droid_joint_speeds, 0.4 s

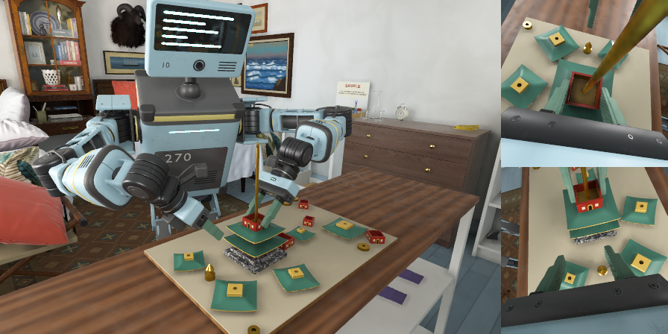R joints 108 25 -70 71 -67 84 -68, 573 -58 126, -24 62 -75, 93 36 0, 65. L joints 127 44 -103 106 -79 40 -11, 550 76 118, 24 -63 -74, -93 -35 0, 49. Torso joints 362. Base. Camera 1223 -213 477, -89 35 -29, 37 93 2

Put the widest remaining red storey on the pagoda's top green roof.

[0.00, 0.00, 0.00, 0.00, 0.00, 0.00, 0.00, 0.41, 0.00, 0.00, 0.00, 0.01, -0.01, -0.01, 0.01, 0.45, 0.000, 0.000, 0.000, 0.000]
